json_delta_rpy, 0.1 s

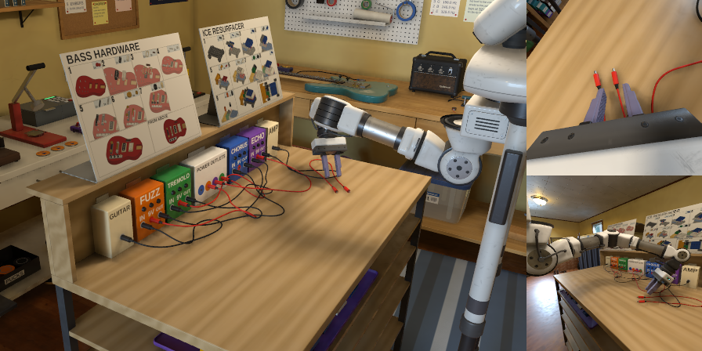R 658 -192 899, -41 45 -79, 74 67 0, 31. Base. Camera 59 1397 1600, 44 -81 -39, -87 -49 3

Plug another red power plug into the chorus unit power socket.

{"arm": {"position": {"x": -3.9, "y": 6.0, "z": -3.5}}}
